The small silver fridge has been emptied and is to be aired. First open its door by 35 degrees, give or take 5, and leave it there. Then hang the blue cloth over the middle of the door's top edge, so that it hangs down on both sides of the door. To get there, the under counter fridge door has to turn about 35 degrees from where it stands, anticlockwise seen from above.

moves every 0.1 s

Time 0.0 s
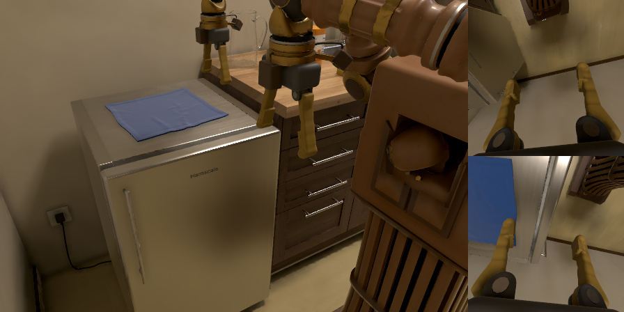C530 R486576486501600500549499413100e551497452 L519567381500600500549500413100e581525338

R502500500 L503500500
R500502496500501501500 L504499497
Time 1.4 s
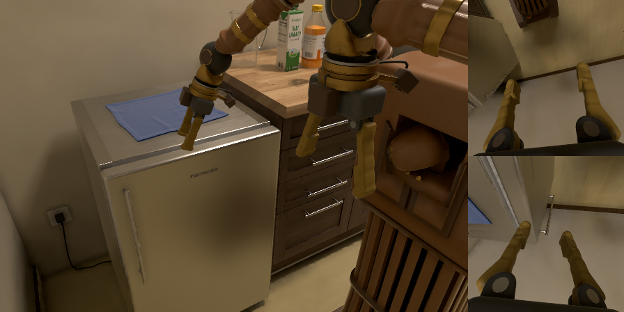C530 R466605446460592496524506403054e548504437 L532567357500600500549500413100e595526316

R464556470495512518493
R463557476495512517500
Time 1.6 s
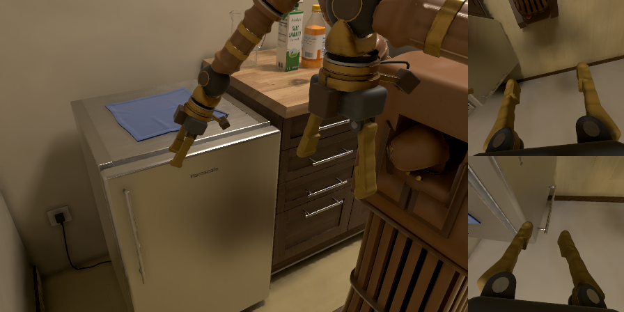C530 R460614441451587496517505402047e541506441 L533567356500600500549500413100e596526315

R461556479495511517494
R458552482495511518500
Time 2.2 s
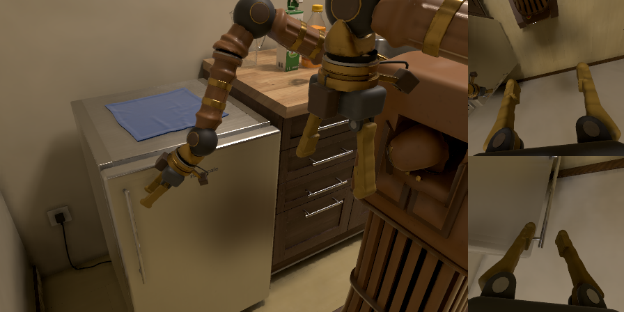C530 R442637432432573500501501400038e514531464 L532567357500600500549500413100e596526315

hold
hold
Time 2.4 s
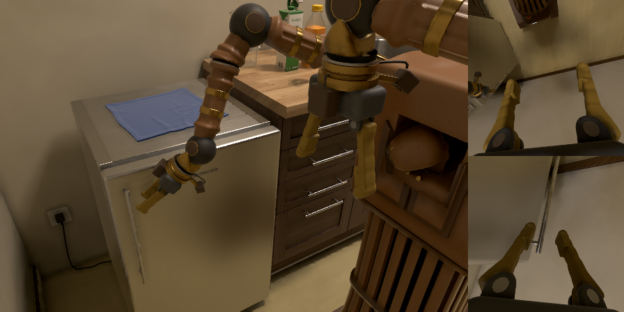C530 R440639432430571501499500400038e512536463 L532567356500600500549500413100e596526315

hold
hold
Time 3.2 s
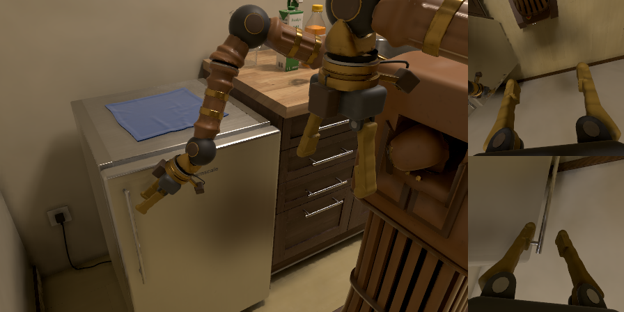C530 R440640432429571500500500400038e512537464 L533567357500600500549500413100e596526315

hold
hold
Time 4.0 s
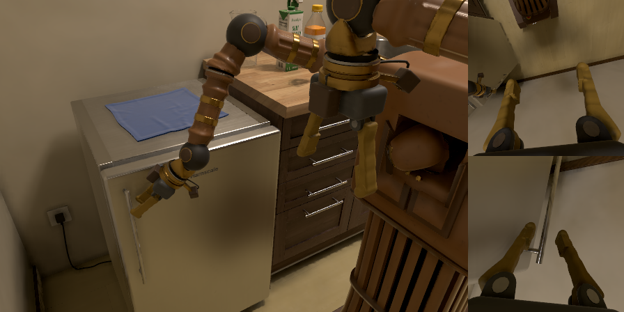C530 R435644432429571500500500400034e510541463 L533567357500600500549500413100e596526315

R482521504500500500491
R484518504
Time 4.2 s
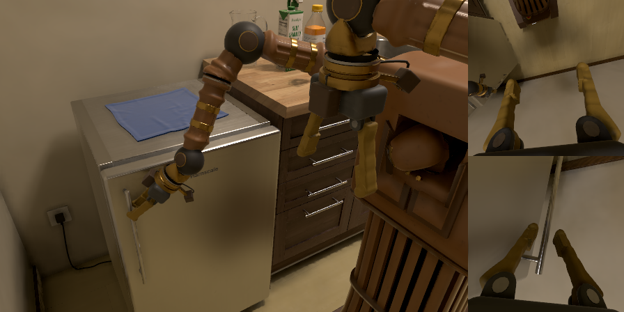C530 R432648433430571500500500400029e509545461 L533567357500600500549500413100e596526315

R488514503
R494509503
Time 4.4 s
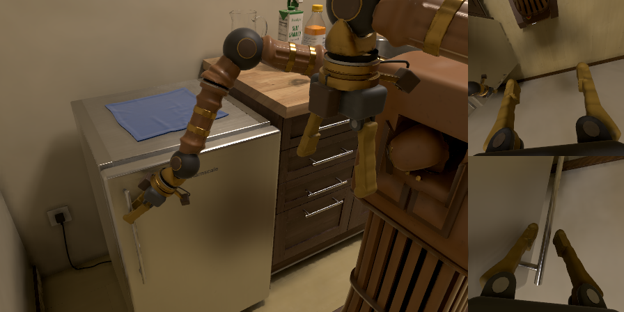C530 R429650433430571500500500400029e508548460 L533567357500600500549500413100e596526315

hold
hold
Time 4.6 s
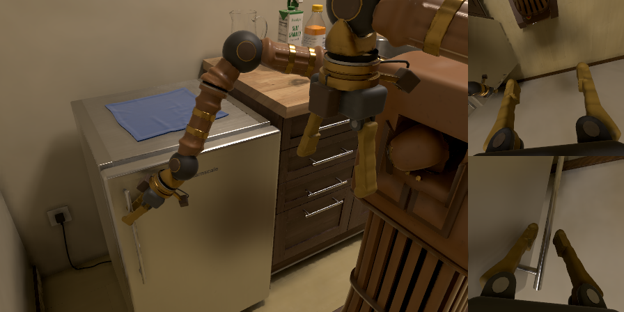C530 R429651433429571500500500400029e508549460 L533567357500600500549500413100e596526315

R502500503501501500471
hold
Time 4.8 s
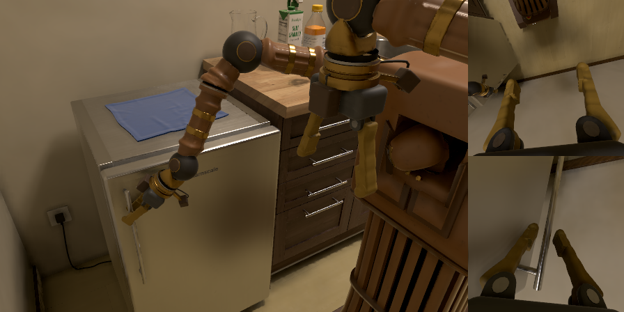C530 R429651433429571500499500400023e508550460 L533567357500600500549500413100e596526315

hold
R503500504500500500500
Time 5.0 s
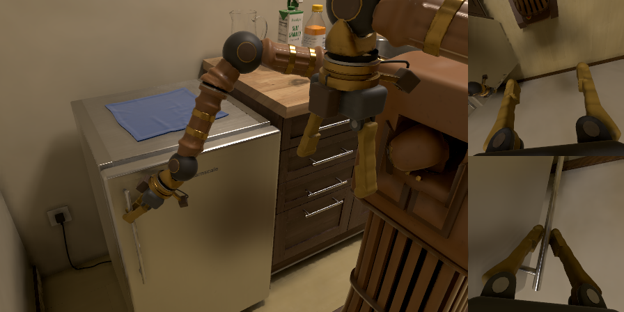C530 R429651432429571501499500400011e508550459 L533567357500600500549500413100e596526315

hold
hold
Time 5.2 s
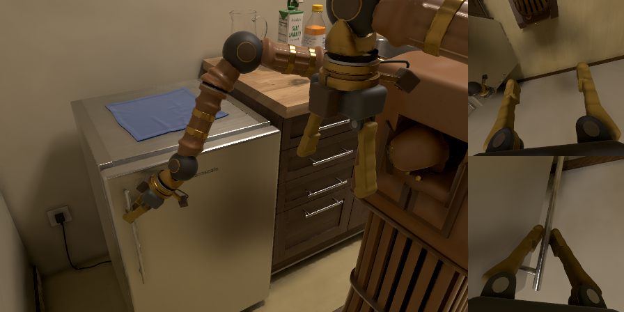C530 R429651432429571500499500400011e508550459 L533567357500600500549500413100e596526315

hold
hold
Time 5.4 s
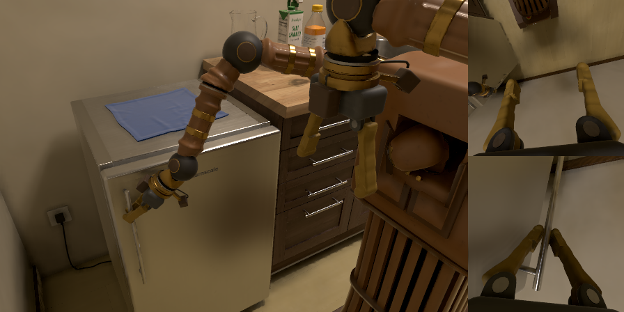C530 R429651432429571500499500400011e508550459 L533567357500600500549500413100e596526315

R506500501500499500500
R508499497500498500500
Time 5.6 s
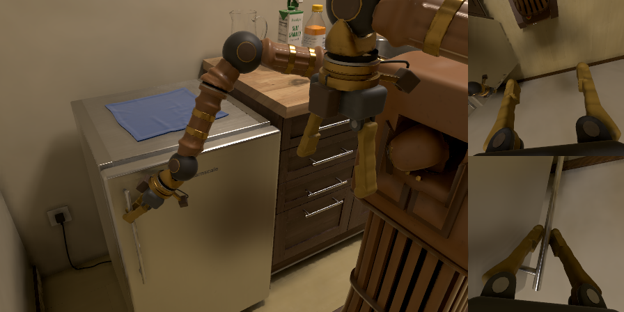C530 R429651432429571500500500400011e508550459 L533567357500600500549500413100e596526315

R512499491500497500500
R516499486500495500500
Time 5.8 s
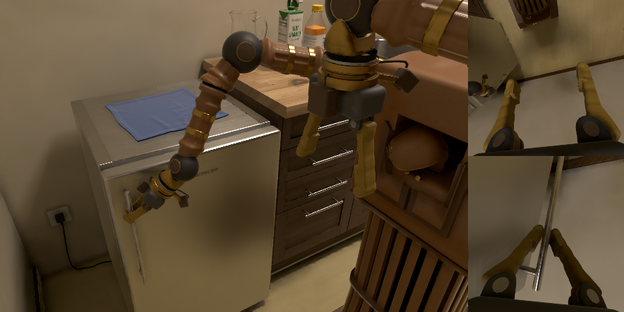C530 R429651432429570500500500400011e508549459 L533567357500600500549500413100e596526315

R521499479500494499500
R528499471500492499500
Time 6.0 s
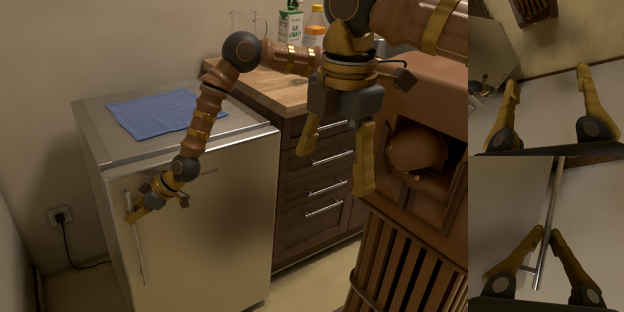C530 R430651430428570498503501400011e508549460 L532567357500600500549499413100e596526315

R537499461499489498500
R541499458499488499500
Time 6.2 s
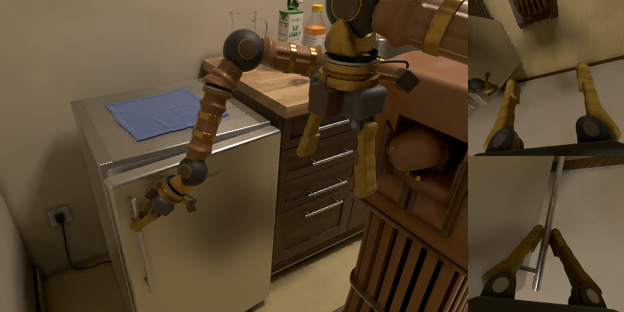C530 R436651423429571493510500400011e508548458 L533567357500600500549500413100e596526315

R541499461499488500500
R544499461500487500500e502503483
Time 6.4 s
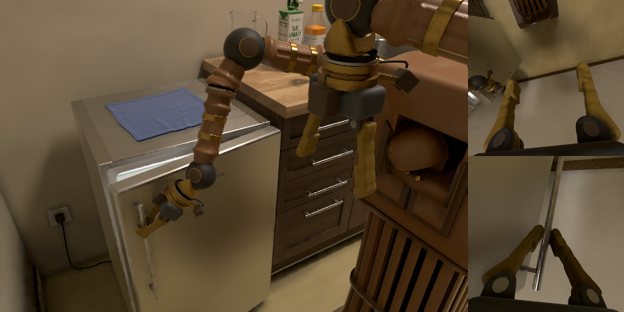C530 R442651417430570489516500401011e509547457 L533567357500600500549500413100e596526315

R550499459500486499500e502503483
R552499460500485499500
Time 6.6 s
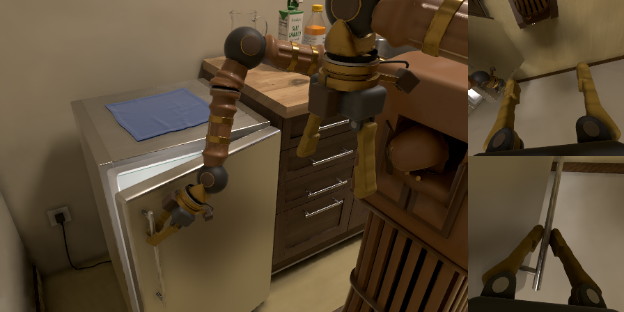C530 R449651410431570483524500403011e509546456 L533567357500600500549500413100e596526315

R553499462500486499500
R554499464500485500500
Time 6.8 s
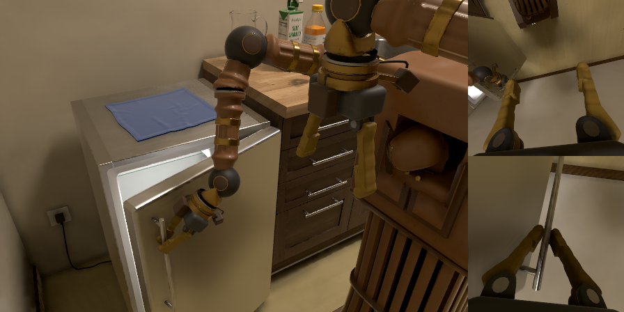C530 R457651404433570478531500405011e509546454 L533567357500600500549500413100e596526315

R556499466500485500500
R556499469500486500500
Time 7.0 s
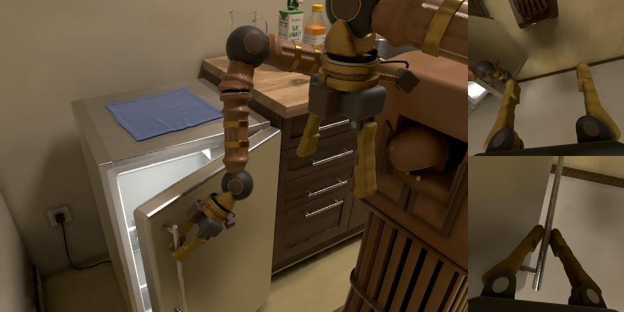C530 R466651398434570472539500408011e510545452 L533567357500600500549500413100e596526315

R557499472500486499500
R556499474500486499500e503506482
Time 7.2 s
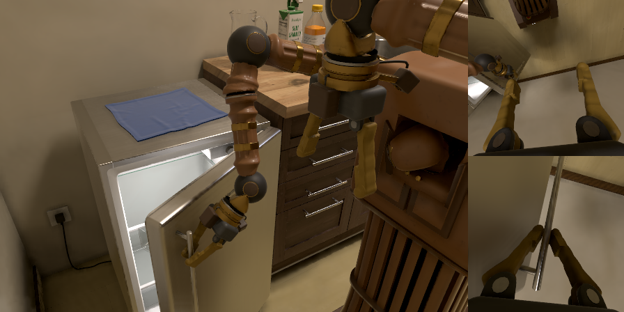C530 R474651393437570468546500411011e511545449 L533567357500600500549500413100e596526315

R551499479500488499500
R545499483500490500500
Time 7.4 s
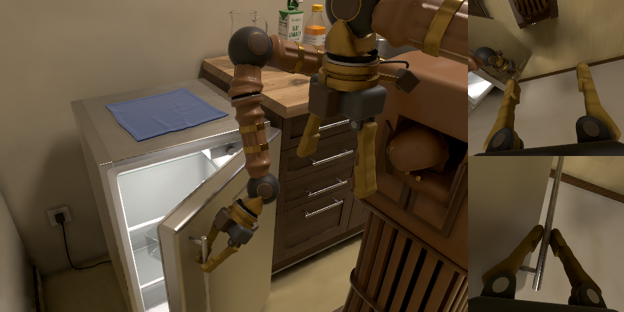C530 R482651390439570463552500415011e511545447 L533567357500600500549500413100e596526315

R534499489500492500500
R525499493500494500500
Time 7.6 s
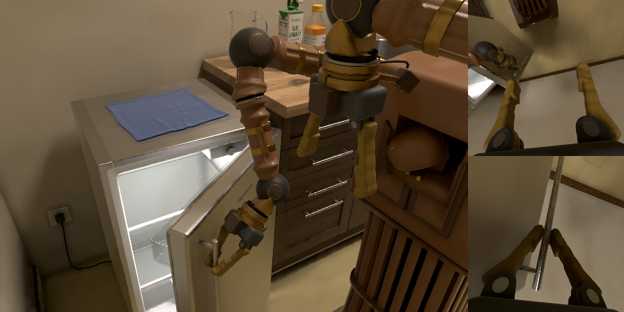C530 R487651388441570461556500417011e512545446 L533567357500600500549500413100e596526315

R515499497
hold
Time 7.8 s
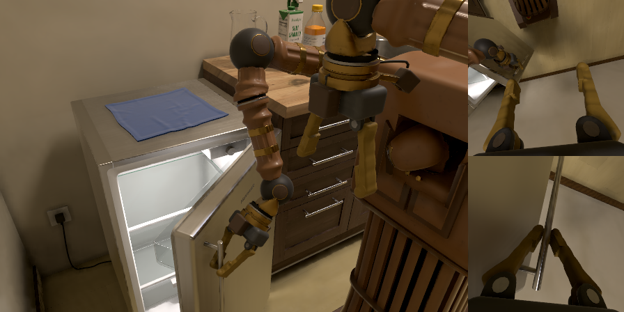C530 R489651387442570460557500418011e512545445 L533567357500600500549500413100e596526315

hold
hold
